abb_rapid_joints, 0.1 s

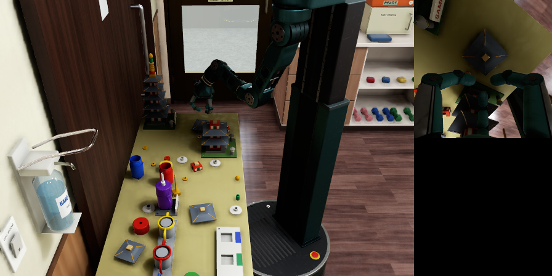R joints 82 17 88 31 -80 129, 195 -423 835, 0 1 -100, -87 49 0, 31, tips 0 -24 136, 21 12 136, -21 12 136. Torso joints 716. Base. Camera 951 1019 1808, -39 -72 -57, -88 48 -1
MoveAbsJ [82.1,16.6,88.3,31.2,-79.9,128.8], vmax, fine, tool0;
g_MoveTo 31.1;
Set_thumb [0.0,-24.1,136.1];
Set_index [20.5,11.8,136.2];
Set_middle [-20.6,11.9,136.1];
Set_torso [715.6];
Set_base [0.0,0.0,0.0];

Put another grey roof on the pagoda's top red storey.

MoveAbsJ [83.3,20.0,76.1,33.4,-73.4,121.4], vmax, fine, tool0;
Set_index [21.3,12.4,136.4];
Set_middle [-20.2,11.8,136.2];
